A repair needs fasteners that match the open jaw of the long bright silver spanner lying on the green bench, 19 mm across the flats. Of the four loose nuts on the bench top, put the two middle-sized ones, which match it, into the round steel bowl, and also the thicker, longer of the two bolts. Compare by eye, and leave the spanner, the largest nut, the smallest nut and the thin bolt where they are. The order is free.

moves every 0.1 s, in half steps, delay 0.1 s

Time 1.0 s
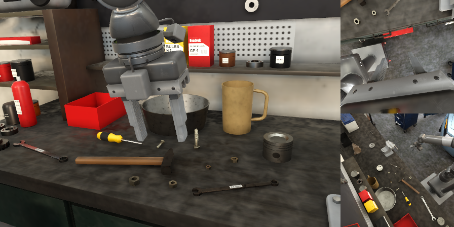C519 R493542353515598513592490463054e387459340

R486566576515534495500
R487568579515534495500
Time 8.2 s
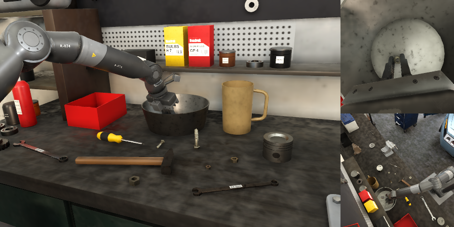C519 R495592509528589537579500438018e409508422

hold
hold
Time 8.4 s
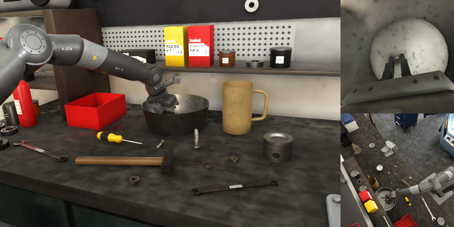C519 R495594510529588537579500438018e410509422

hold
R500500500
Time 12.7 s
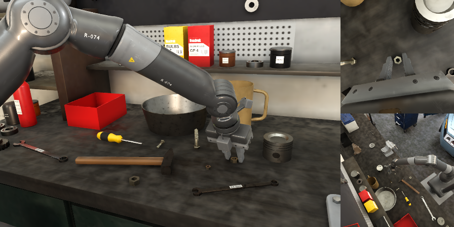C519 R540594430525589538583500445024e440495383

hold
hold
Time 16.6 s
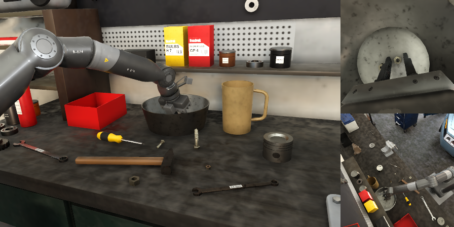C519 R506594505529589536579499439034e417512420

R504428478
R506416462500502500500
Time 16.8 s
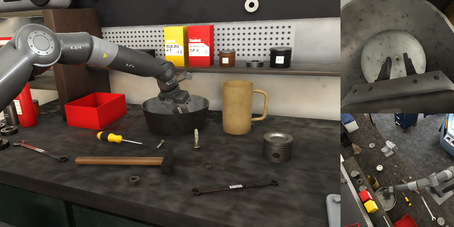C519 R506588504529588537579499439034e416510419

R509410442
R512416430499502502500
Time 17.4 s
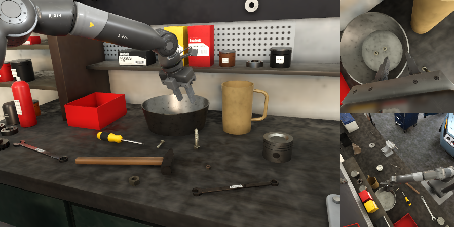C519 R510564481529589536577500436044e413491405

R517504398
R518530402499502502500
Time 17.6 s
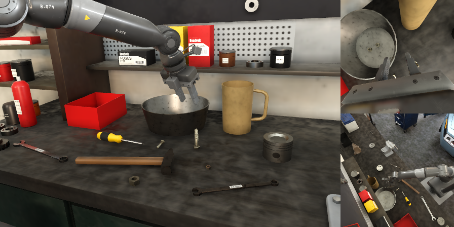C519 R512563468530589535576500435044e412484397

R513562420
R509582442499504502500
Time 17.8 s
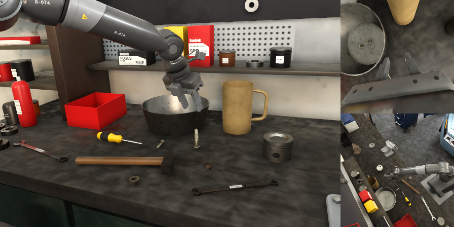C519 R514567460529589535576500435044e413483394

R505582465
R503568482
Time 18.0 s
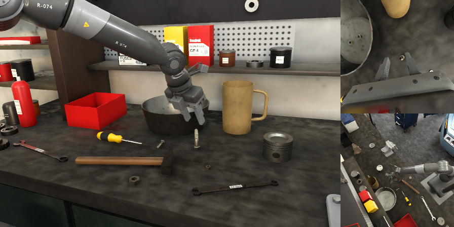C519 R514578454529589534575501434044e416483393

R500546494
R500526500
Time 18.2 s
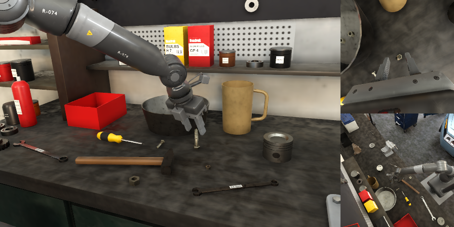C519 R514583454529590534575501434044e417484393

R500512500
hold
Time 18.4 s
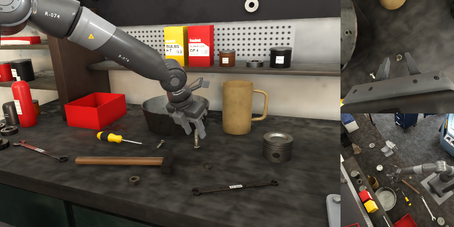C519 R515585454529589534575501434044e418485394

R500502500
hold
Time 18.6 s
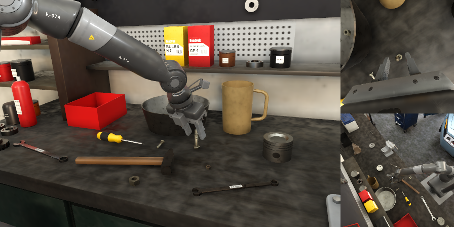C519 R514585454529589534575501434044e418485394

hold
hold
R504508501498500499500
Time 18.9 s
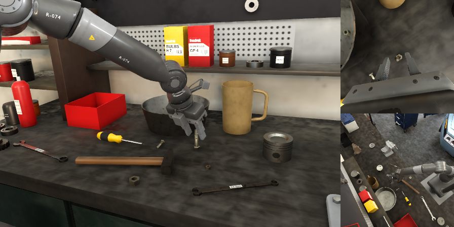C519 R515585454529589534575501434044e418485394

R505516504498498499460
R505518504498498499460
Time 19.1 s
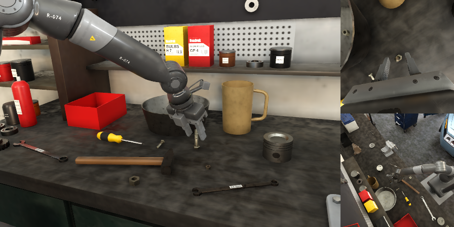C519 R515587454529590533575500434044e419486395

R505510504500500500460
hold
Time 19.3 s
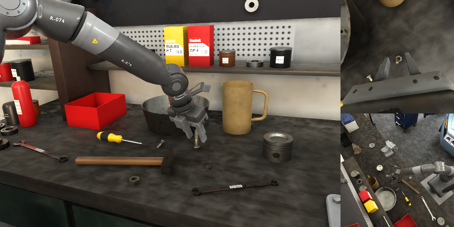C519 R515588454529590533576499435044e419487395

hold
R500500500500500500466
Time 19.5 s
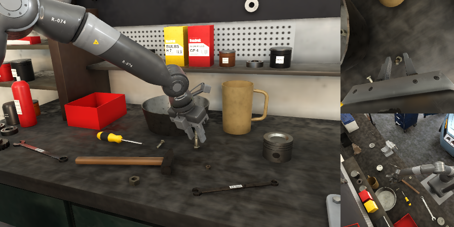C519 R516589455529590533575500434025e420487395

hold
hold
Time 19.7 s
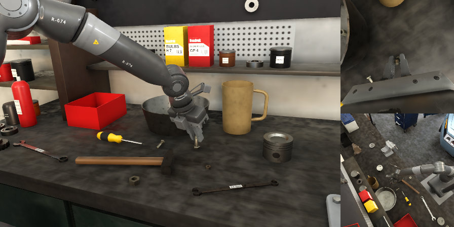C519 R516589455529590533575500434012e420487395

hold
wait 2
R500478500
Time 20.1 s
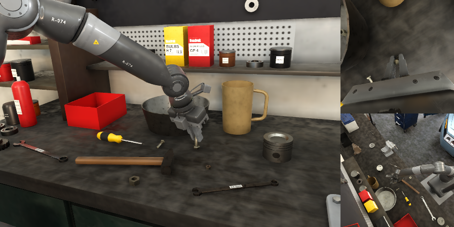C519 R516589455529590533575500434011e420487395

R497452503
R492422510500496500500
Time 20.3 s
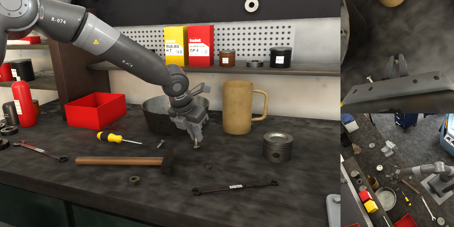C519 R516586455529590533575500434011e418486395

R486406520500494500500
R478398535500490500500
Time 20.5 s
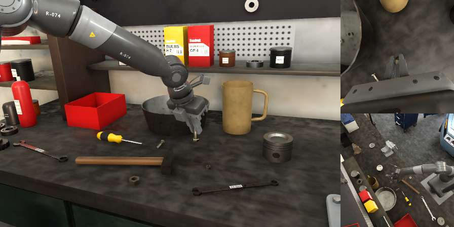C519 R515577456529590534576500435011e415483393

R471404549500488500500
R463418563501486498500
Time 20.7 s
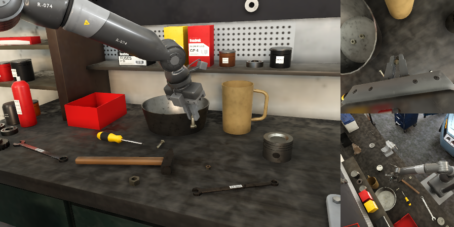C519 R513569459528590534578500437011e414482393

R456436575501484498500
R452464589502482501500
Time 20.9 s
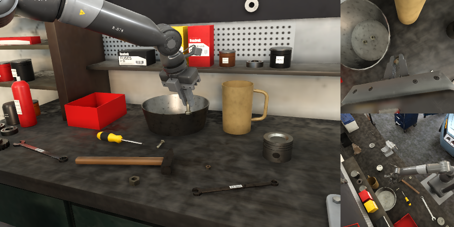C519 R508559467526590536582499443011e410481394

R451492595502484501500e492522538
R458524593503484499500e496532545
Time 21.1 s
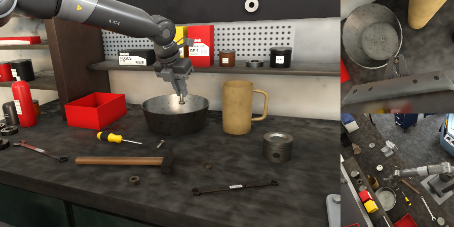C519 R503556477523590538585500448011e410483397

R465550587503484499500e505538544
R477574572503486499500
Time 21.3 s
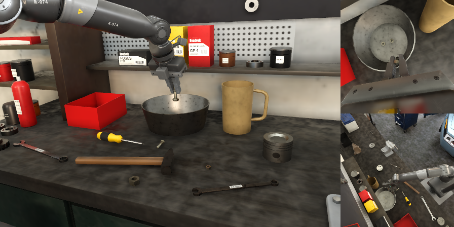C519 R499559487522589540588500453011e410487403

R484584560503490499500
R494584545503494499500
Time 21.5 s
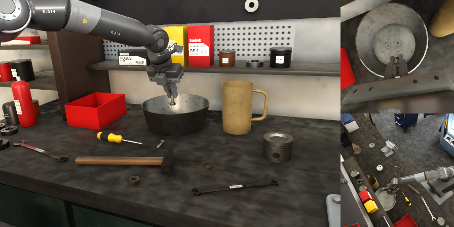C519 R497565492520589541590500457011e411490405

R500576534
R502564522500498500500
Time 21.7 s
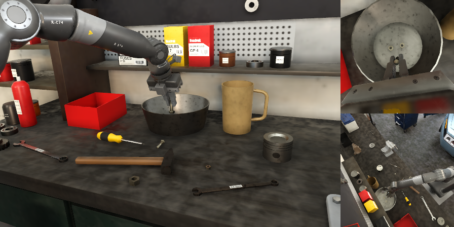C519 R496576498519589542591500459011e414496410

R503554516
R503538510
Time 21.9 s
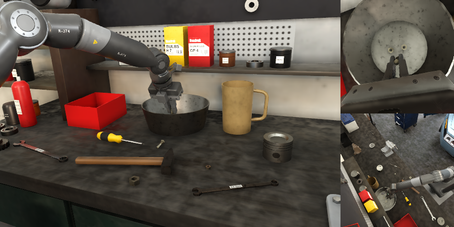C519 R496583501519589542591500460011e415499412

R502524505500500500523
R501510503
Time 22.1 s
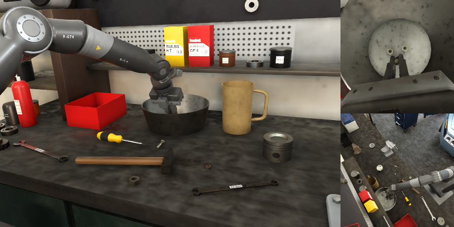C519 R497587502519589542591500460011e416501413

hold
hold
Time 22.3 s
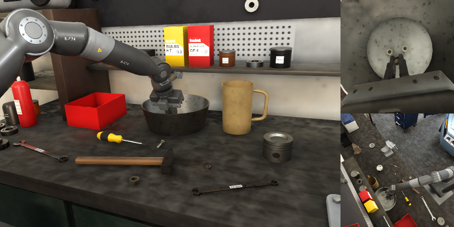C519 R497588502519589542592500460011e416501413

hold
hold
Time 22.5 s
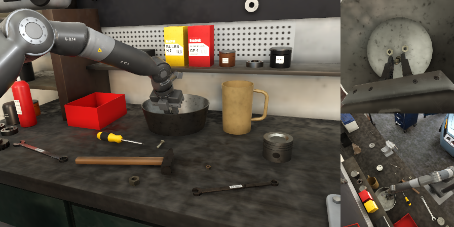C519 R497588502519589542591500460026e416501413

hold
hold
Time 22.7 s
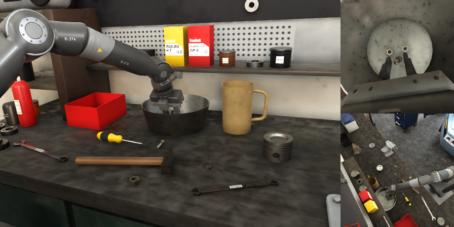C519 R497588502519589542592500460034e416501413

R497484492
R492464482500500500540
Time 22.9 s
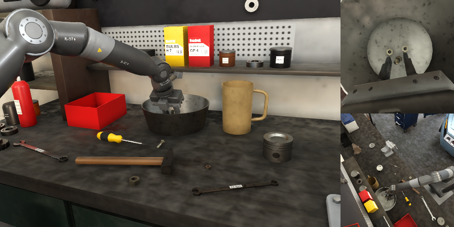C519 R497588502519589542592500460034e416500413

R484436468500500500540
R477420459500500500540
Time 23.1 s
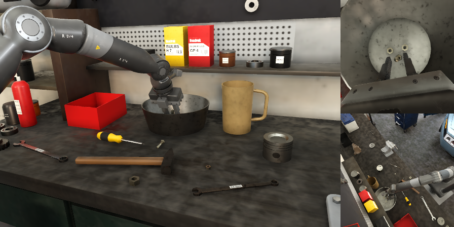C519 R496584500519589542592500460034e415498411

R472410455500500500540
R466412453500500500540
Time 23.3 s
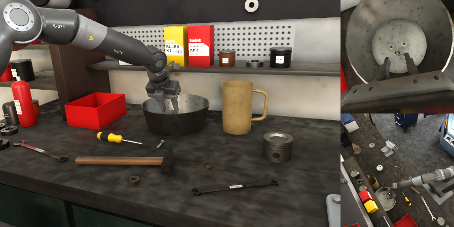C519 R493574495519588543591500460050e410489404

R460414453500500500540
R458416452500500500540
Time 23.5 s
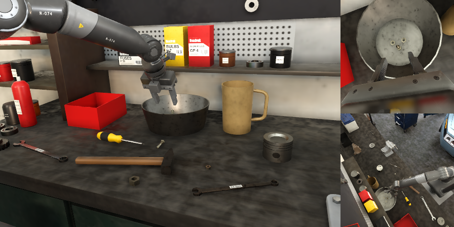C519 R490567491519588543592500460063e407486402

R459428455499500502538
R462440458
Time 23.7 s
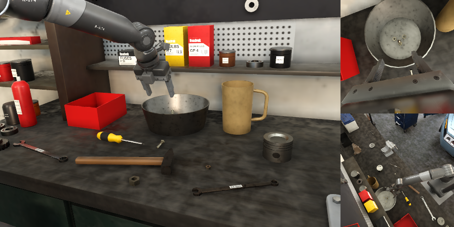C519 R486558486519588543591499460081e403479396

R472458468498500499500
R482472480
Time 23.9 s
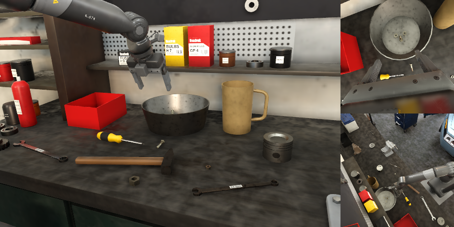C519 R481550481519588543591500460104e397473389

R491488490
hold
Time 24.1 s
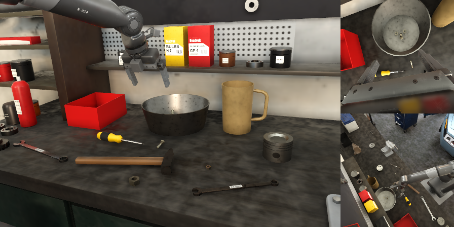C519 R480548479520588542591499459110e396472387

hold
hold
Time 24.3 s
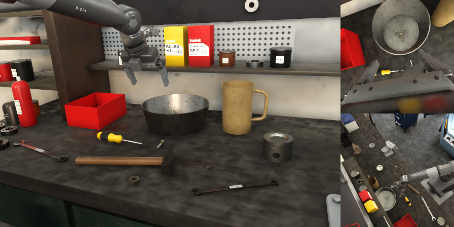C519 R479548479519589542591499460110e396472387

hold
hold
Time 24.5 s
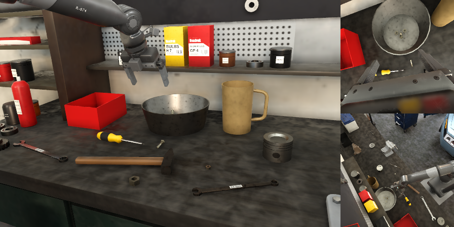C519 R479548479519589542591499460110e396472387

hold
R500498500
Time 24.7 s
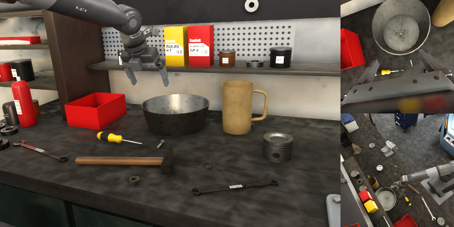C519 R479548479519589542591499460110e396472387

hold
hold
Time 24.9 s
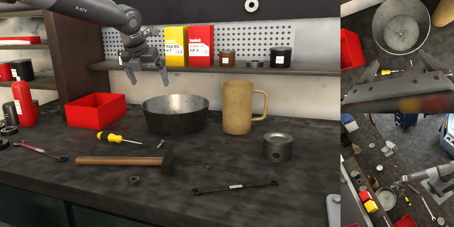C519 R479548479519589542591499460110e396472387

done
